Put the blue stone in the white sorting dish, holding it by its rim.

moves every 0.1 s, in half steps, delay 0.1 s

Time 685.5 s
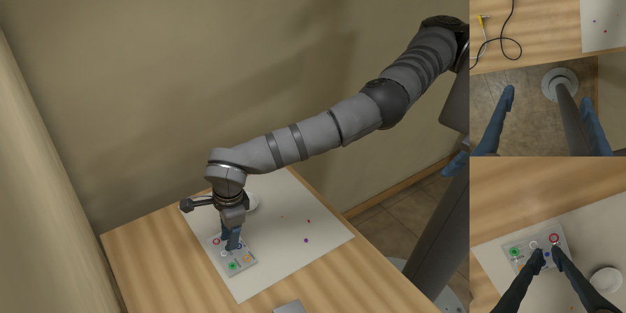C541 R494689389499600502466498594016e572600406 L608626363500600500480500598124e676556315

R495496509
R499492502500500500500
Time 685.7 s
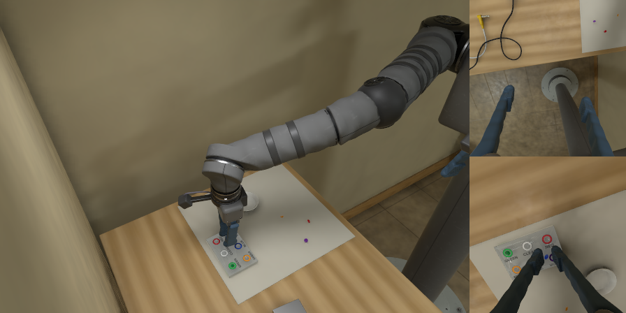C541 R493689390499600502466498594016e572600407 L608626363500600500480500598124e676556315

R501486498
R498482495500500500504
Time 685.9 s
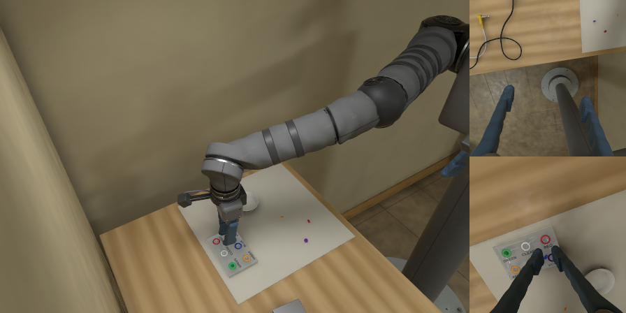C541 R493688391499600502466498594016e572599407 L608626363500600500480500598124e676556315

R482482486498500499500
R462488478
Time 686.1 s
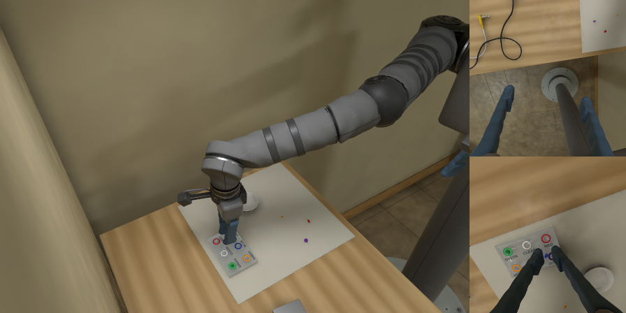C541 R493687390499600502466498594016e572599406 L608626363500600500480500598124e676556315

R447494473496500498500
R454498476
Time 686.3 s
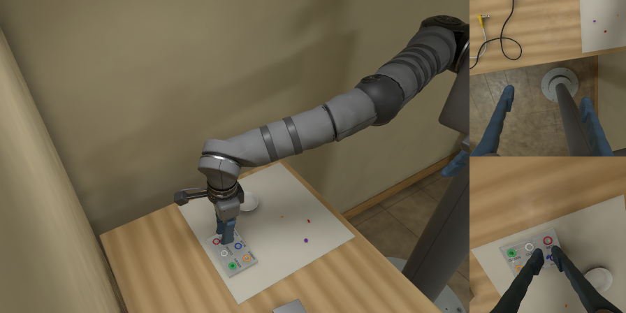C541 R490685389500600502466498594018e569600409 L608626363500600500480500598124e676556315

R473498486
hold
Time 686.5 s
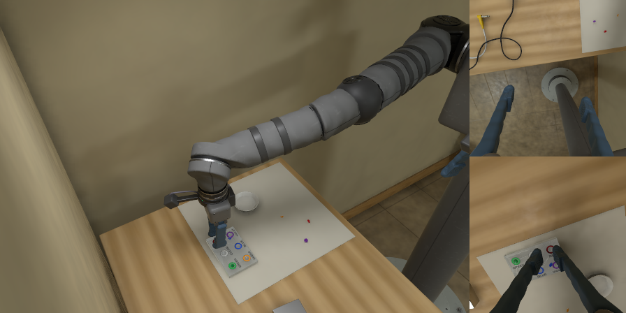C541 R485685386500600501466499594020e560606419 L608626363500600500480500598124e676556315

hold
hold
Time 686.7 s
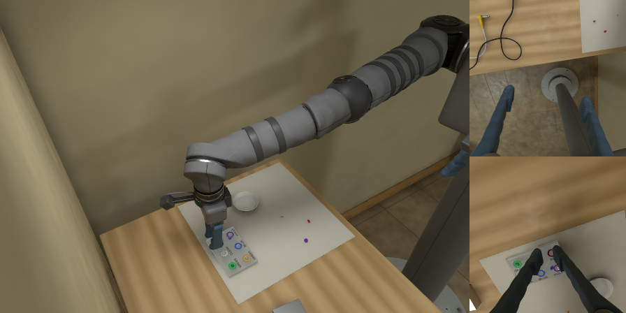C541 R485685386500600501466499594020e560606420 L608626363500600500480500598124e676556315

hold
hold
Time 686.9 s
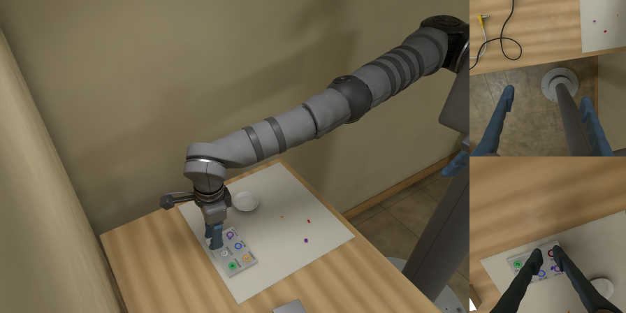C541 R485685386500600501466500594020e560606420 L608626363500600500480500598124e676556315

hold
hold
R516502508500484500500
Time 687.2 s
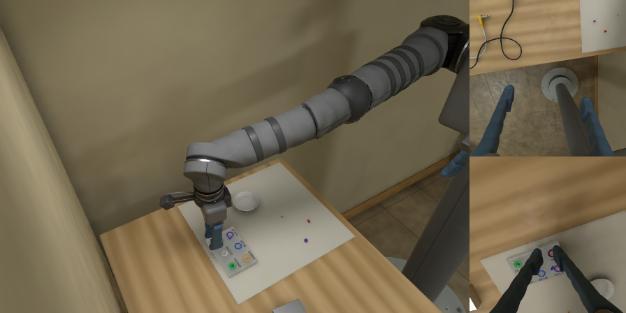C541 R485685386500600500466500594020e560606419 L608626363500600500480500598124e676556315

R535504516500468500500
R552504522500456500500e573440423
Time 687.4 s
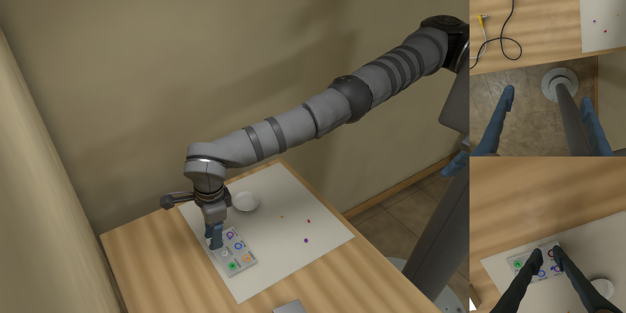C541 R485685386500600500465500594020e560605418 L608626363500600500480500598124e676556315

R555504524500448500500
R541504521500424500500
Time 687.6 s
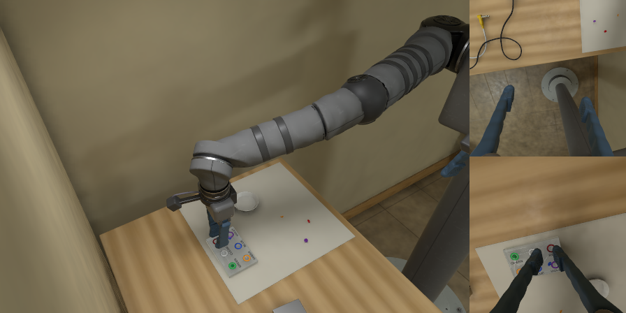C541 R489685388500600500453500589020e567601411 L608626363500600500480500598124e676556315

R523504512502394501500
R507500504502372501500e498474504
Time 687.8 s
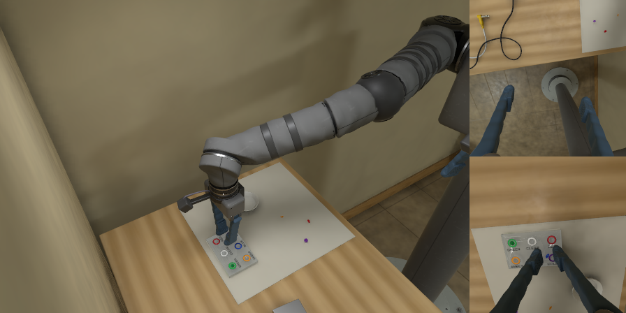C541 R493686390500600499433500574020e572595407 L608626363500600500480500598124e675556315

R502500501503364499500e489476512
R500498500500362500500e490484511
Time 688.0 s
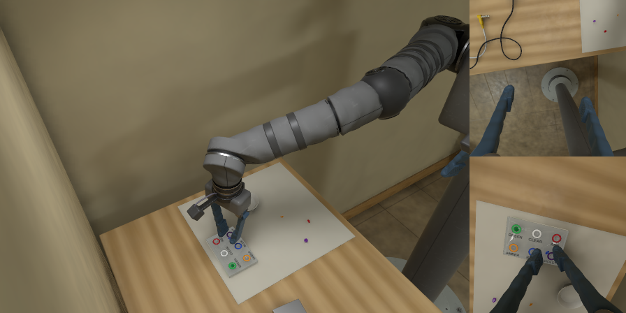C541 R494686390500600500410500543020e571593408 L608626363500600500480500598124e676556315

R501500498500370500500
R500500500500406500500
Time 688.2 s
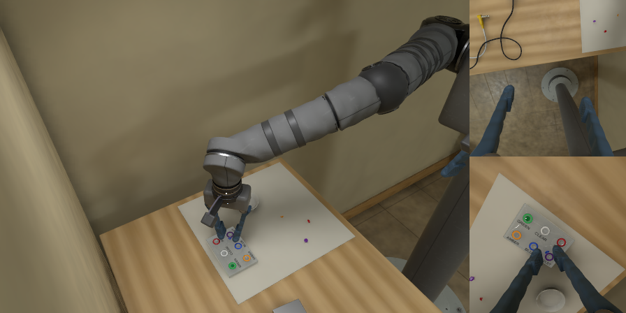C541 R494686390500600500401500514020e571592408 L608626363500600500480500598124e676556315

hold
hold
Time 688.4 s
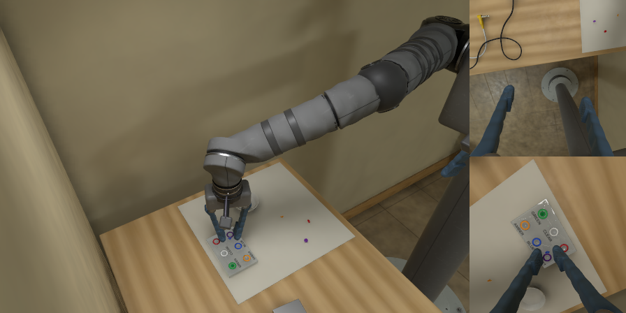C541 R494686390500600500402500481020e570591408 L608626363500600500480500598124e676556315

hold
hold
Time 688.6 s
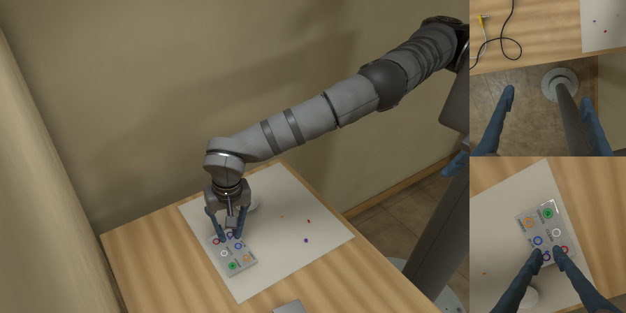C541 R494686390500600500404500473020e570591409 L608626363500600500480500598124e676556315

R502508501500500500492
R503516499502502501500
R503518499
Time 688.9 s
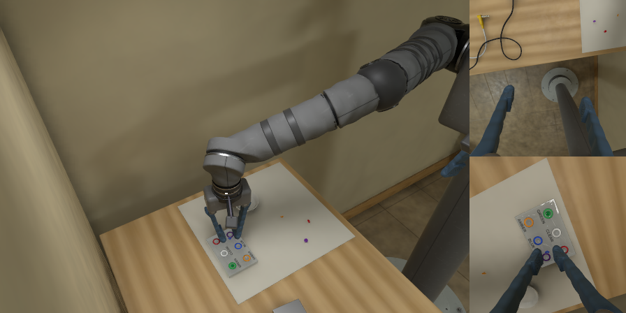C541 R494686390500600500404500474020e570592408 L608626363500600500480500598124e676556315

R501514498
hold
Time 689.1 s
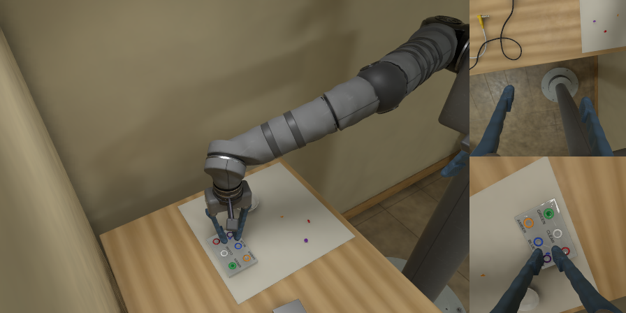C541 R494688390500600500403500474012e570593408 L608626363500600500480500598124e676556315

hold
hold
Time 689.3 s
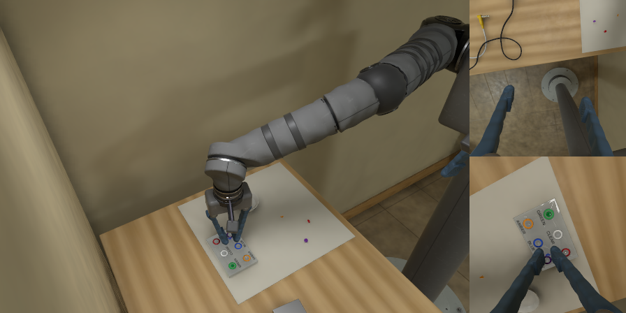C541 R494689390500600501403500474012e570593408 L608626363500600500480500598124e676556315

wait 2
R500502500498498499500
R500504500498498499497
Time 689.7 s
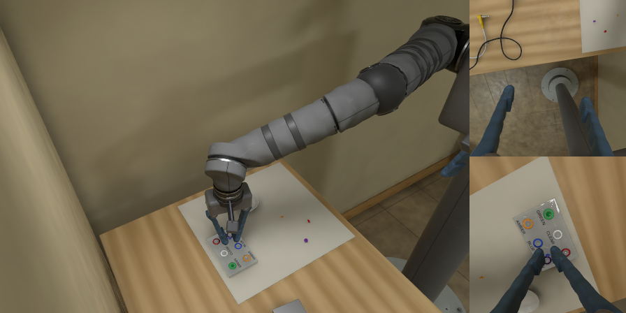C541 R494689390500600500403500474012e570593408 L608626363500600500480500598124e676556315

hold
hold
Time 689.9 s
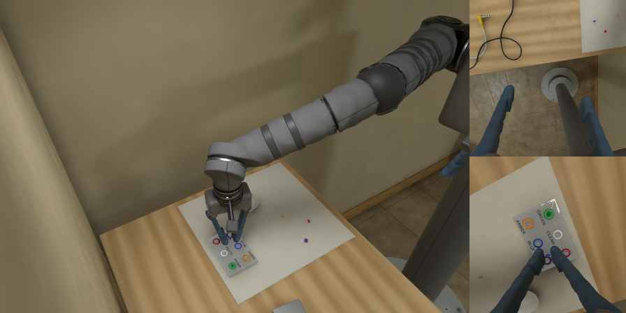C541 R494689390500600500404500474012e570593408 L608626363500600500480500598124e676556315

hold
R500502500500500500497
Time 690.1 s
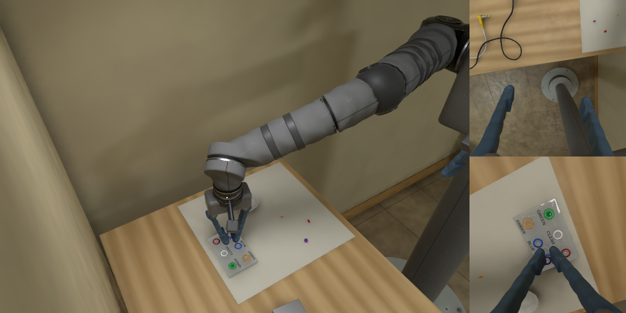C541 R494689390500600500404500474009e570593409 L608626363500600500480500598124e676556315

hold
hold
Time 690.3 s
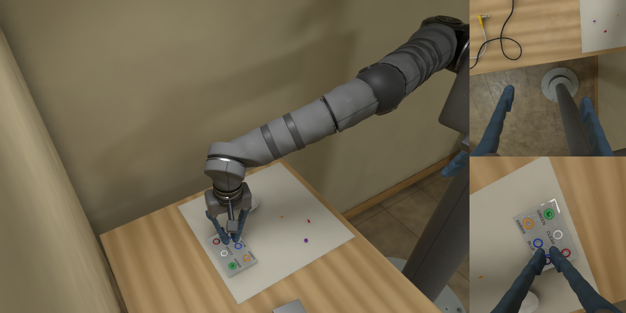C541 R494689390500600500404500474007e570593409 L608626363500600500480500598124e676556315

hold
R500500500
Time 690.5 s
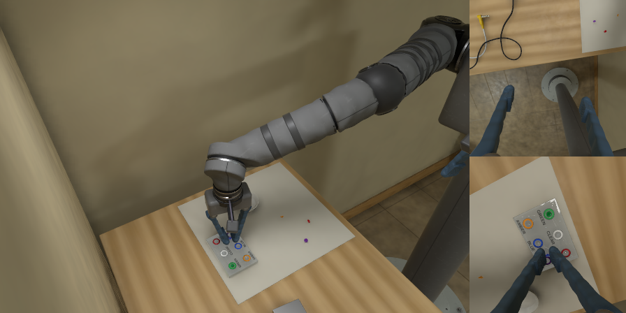C541 R494689390500600500404500474007e570593409 L608626363500600500480500598124e676556315

R500496500
R500490500
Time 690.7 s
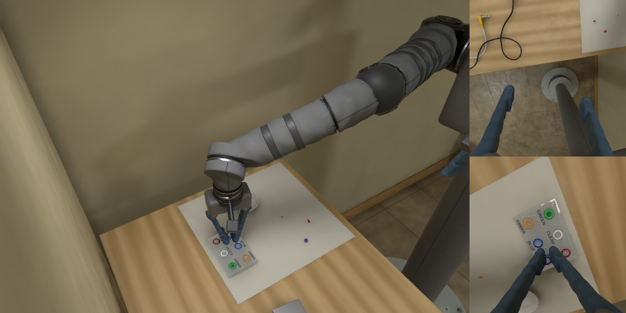C541 R494689390500600500404500474007e570593408 L608626363500600500480500598124e676556315

R498476499
R498464499
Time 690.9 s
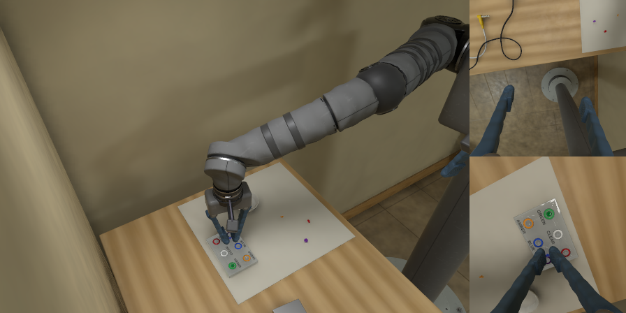C541 R494688390500600500404500474007e570593408 L608626363500600500480500598124e676556315

R498468499
hold
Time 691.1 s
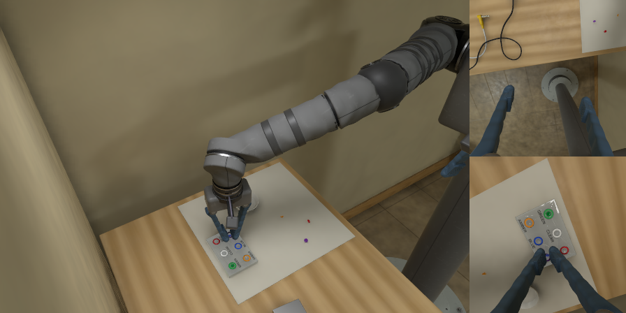C541 R494685390500600500404500473007e570591408 L608626363500600500480500598124e676556315

hold
hold
